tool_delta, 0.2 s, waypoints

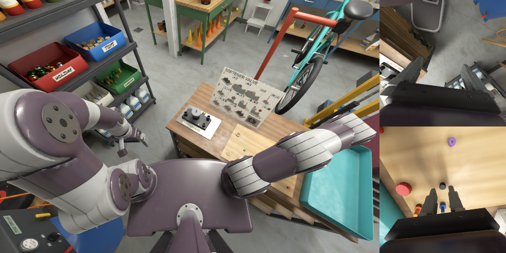R 579 800 222, 0 100 1, -84 -1 54, 30. L -257 575 221, 0 100 0, -100 0 -3, 94. Base. Camera 856, 0 88 48, 100 0 0

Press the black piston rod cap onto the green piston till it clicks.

R500498515 L500501500500500500500 B500500500
